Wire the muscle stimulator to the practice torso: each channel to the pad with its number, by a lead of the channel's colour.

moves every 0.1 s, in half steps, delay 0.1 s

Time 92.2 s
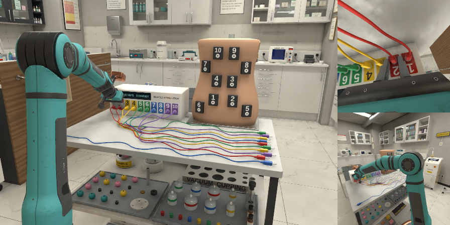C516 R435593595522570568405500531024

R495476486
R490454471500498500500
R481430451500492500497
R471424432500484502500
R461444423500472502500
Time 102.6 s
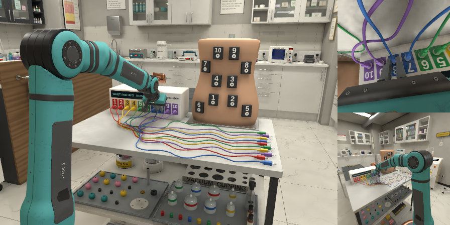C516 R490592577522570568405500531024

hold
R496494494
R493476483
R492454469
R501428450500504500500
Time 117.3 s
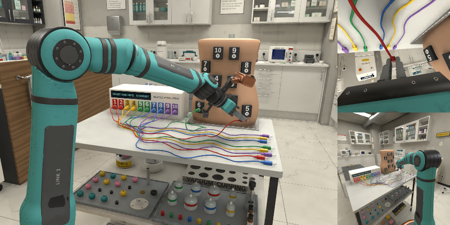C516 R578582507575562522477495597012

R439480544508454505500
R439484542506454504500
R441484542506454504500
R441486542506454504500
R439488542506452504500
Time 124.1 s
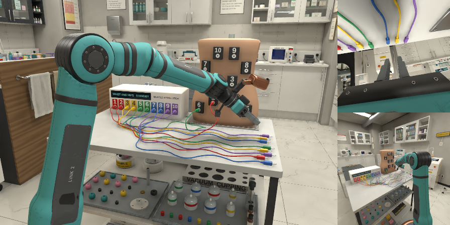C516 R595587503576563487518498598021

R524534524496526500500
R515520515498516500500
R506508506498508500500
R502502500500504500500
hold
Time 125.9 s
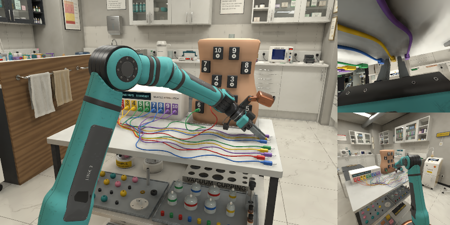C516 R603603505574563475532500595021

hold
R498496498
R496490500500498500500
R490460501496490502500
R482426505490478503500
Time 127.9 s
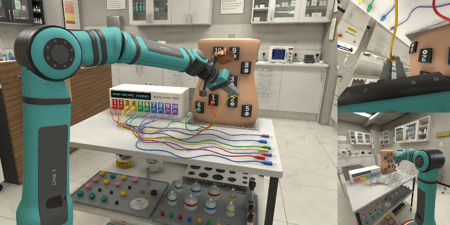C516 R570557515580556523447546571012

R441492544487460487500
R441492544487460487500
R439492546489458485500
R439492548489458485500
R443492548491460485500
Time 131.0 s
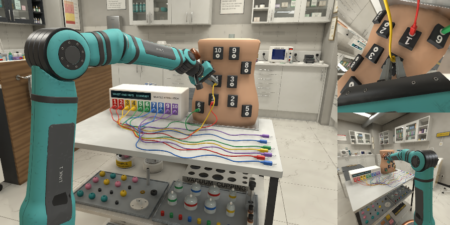C516 R556552552568548556431567528012

hold
R498496498502498498512
hold
hold
hold
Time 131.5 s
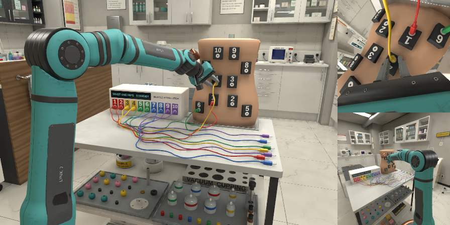C516 R556552552568546557431567527024

R496494494
R481484483
R464474465500500500497
R452466435502506502500
R456474409504514506500
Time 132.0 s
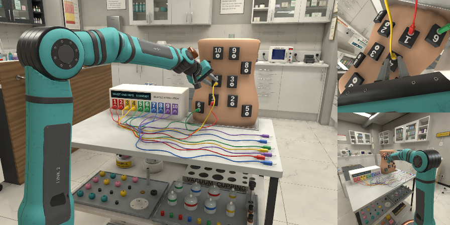C516 R553549548568546557431567528021

R483500391505524512500
R516528383507534515500
R540548380509540517500
R546554381511542517500
R546554379511542517500
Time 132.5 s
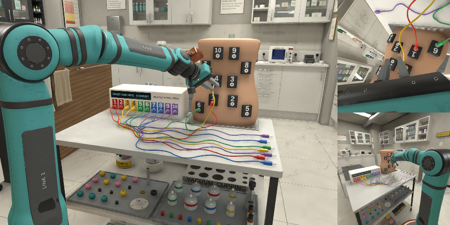C516 R553554523575550544433558547021

R546554379511542515500
R546554387513542513500
R547552395515542513500
R546550409515542511500
R548546421515542511500
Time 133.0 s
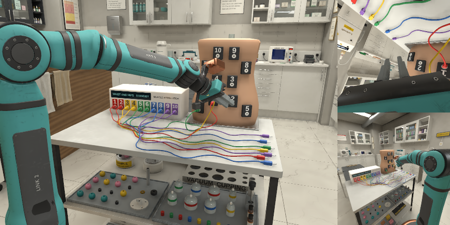C516 R564566497579556525447544572021

R546546439515542509500
R547544453515542509500
R546542473518542507500
R547538487518542505500
R546536503518542503500
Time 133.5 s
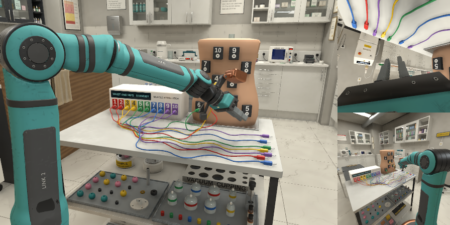C516 R575577486580560506471529591021

R545534515518542503500
R544532525520542501500
R546532531520542501500
R546530535520540499500
R546530535518540499500
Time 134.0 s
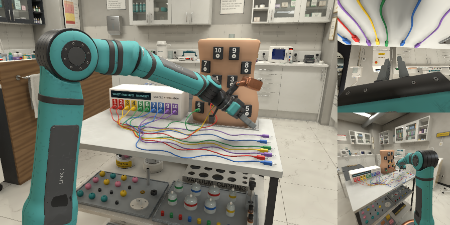C516 R587586492577563487506512599021

R542528533516538497500
R536524529514534495500
R527518522512526495500
R517510513508516497500
R510502505504508498500
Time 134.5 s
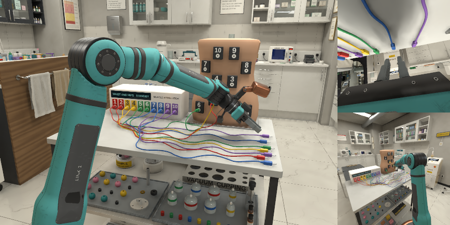C516 R595592498574563476531501595021

hold
hold
hold
R513522493
R525548490500498500500
R527558490
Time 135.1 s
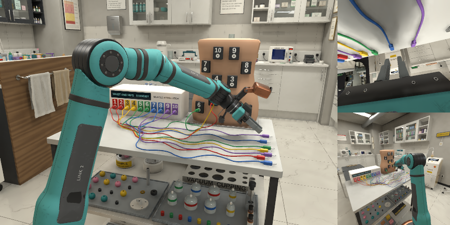C516 R596593498574563475532500595021

R515546493
R502524496
hold
hold
hold
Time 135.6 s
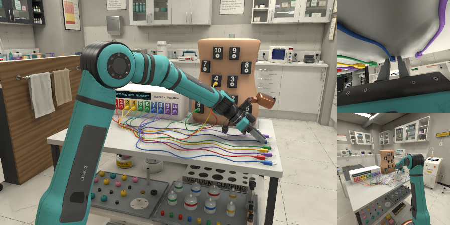C516 R600603497574563476531500595021

R498496498502500500479
hold
hold
hold
R494478502502496500500
R488444505504488498500
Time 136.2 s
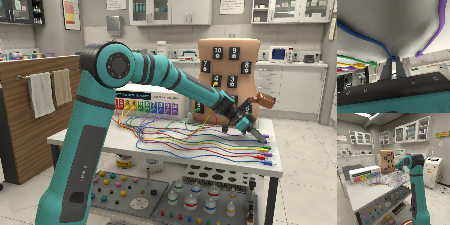C516 R600603497574563476531500595012

R472408506510480497500
R456388503514474497500
R440382500516472497500
R430386497514472497500
R424390499514472499500
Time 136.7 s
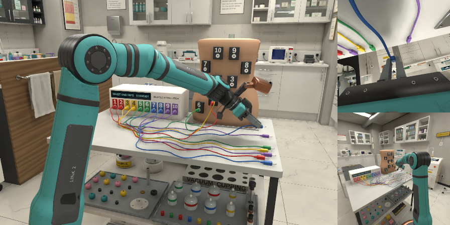C516 R593584498577563492516492598012

R422390499514472499500
R420390500516472501500
R415394508518470501500
R412400522520466501500
R407408538520464503500
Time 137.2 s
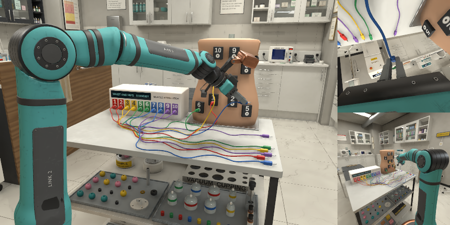C516 R575560499577562517494481598012

R406418554520462505500
R407432568522460506500
R412448582522458508500
R413460594522458508500
R417470603521458509500
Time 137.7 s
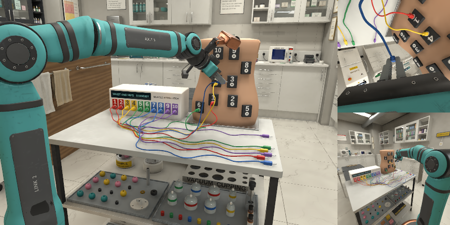C516 R554542512565559548467465588012

R416478608519458511500
R418482611519458513500
R420484611517458515500
R439486606517462513500
R471492598513470511500
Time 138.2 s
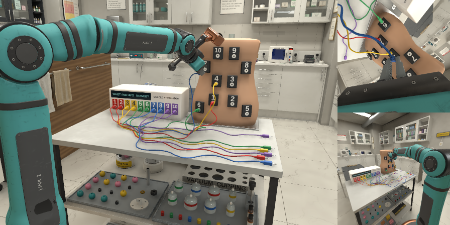C516 R536537537540555574445450567012

R498498580509480509500
R514500553
R512498527502496502500
R507496509
hold
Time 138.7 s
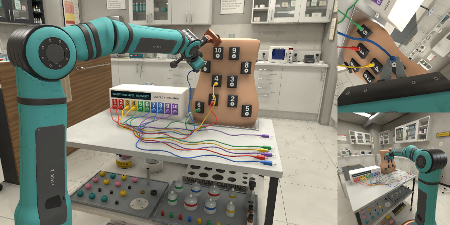C516 R534536553525552582439443555012

hold
hold
hold
R510498495
R521498493502500500500
R524498500
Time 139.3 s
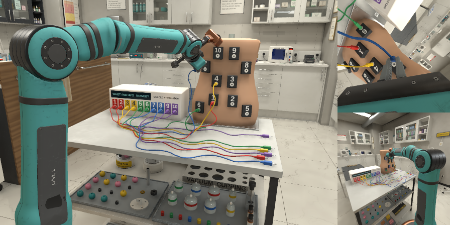C516 R536536553525552582439443555012

R519496509
R517496517
R517494519500500498500
R515496517
R513496515
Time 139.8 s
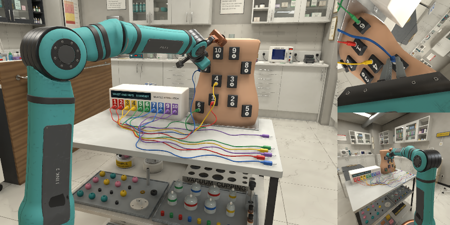C516 R541536557525551582439443555012

R513496515
R515496517
R517500519
R515500519
R513500515
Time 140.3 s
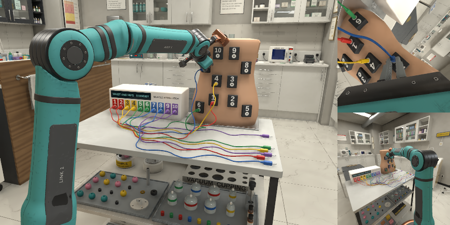C516 R544536560525552582439443555012

hold
R507500511
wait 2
R502500504
R498500500
R498500498
R498500498502500500512
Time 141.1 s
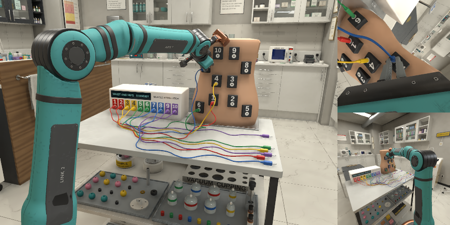C516 R544536560525551582439443555012

hold
hold
hold
R495492492
R492482477
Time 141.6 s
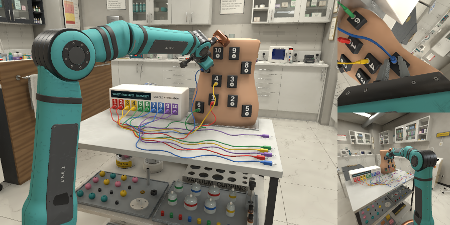C516 R544536561525551582439442554024

R487470453500502500500
R487462421498504498497
R497466396496510496500
R522490385490518493500
R548516383487526491500
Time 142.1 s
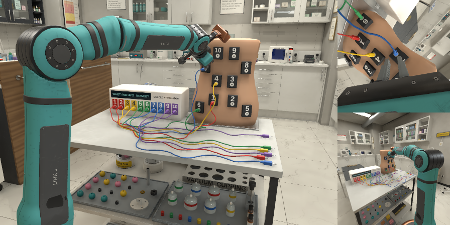C516 R542531548528551581440443556021

R568540386485530491500
R574546387483532491500
R574546389483534491500
R574548389480536493500
R579556397480538493500
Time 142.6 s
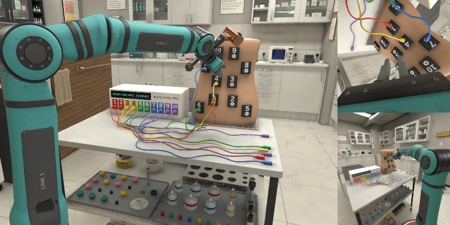C516 R556538522548557567451454574021

R583562407478540494500
R583572428476540494500
R582576446476540496500
R580582469476542498500
R577586487476542498500
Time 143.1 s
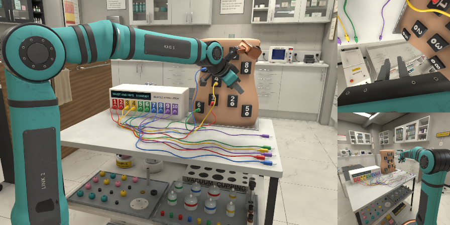C516 R575554503566564539475470592021

R575592511476542500500
R572594527478540500500
R571596539478540502500
R567594545480538505500
R559588544480536505500
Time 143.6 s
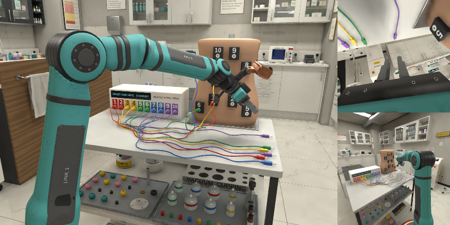C516 R592575505573569505506487599021

R551578540484532505500
R538558531488526503500
R525538520492518503500
R511516509
hold
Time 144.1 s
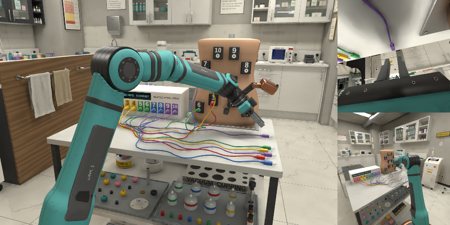C516 R604592514568571480529499596021

hold
hold
hold
R512524495
R525548490
R525558488
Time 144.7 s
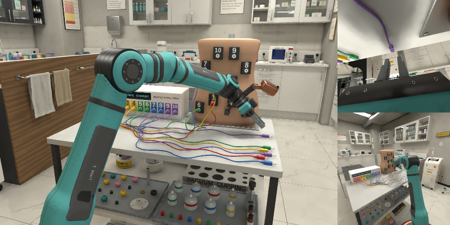C516 R605594514567571479530500595021

R513544491500498500500
R500522494
hold
hold
hold
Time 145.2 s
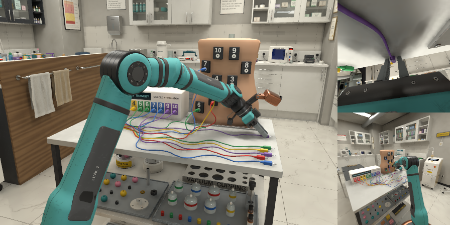C516 R608603513568571479529500596021

R498496498500500500479
hold
hold
hold
R496476502500496500500
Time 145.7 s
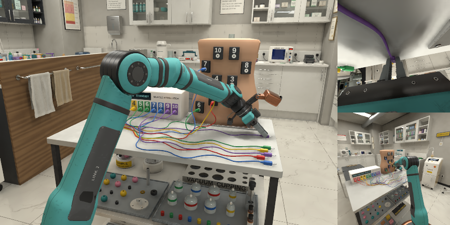C516 R608603513567571479529500596012

R490442503500486500500
R480404505500476500500
R470380502502470500500
R464374500502468500500
R460372495502466500500
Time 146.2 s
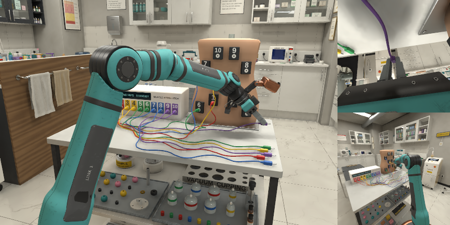C516 R604587514570571489515500599012

R458372493500468500500
R458372493500468498500
R456372495500468498500
R454374495502466500500
R448376498502462500500
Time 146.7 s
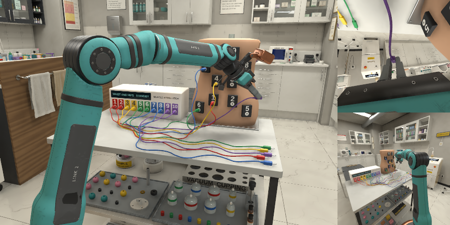C516 R595558513570571508489501599012

R442380504502458500500
R435392512500456500500
R433404517500456500500
R430424523502454500500
R428440529502454500500
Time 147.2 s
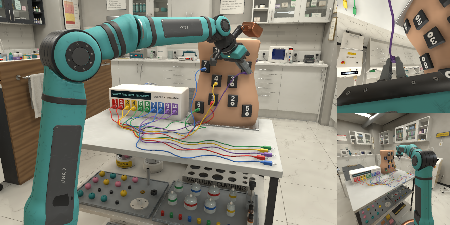C516 R580532516563571533453501588012

R426454533502454500500
R423464537502454502500
R423474539502454502500
R421478541500454502500
R421480541500454500500
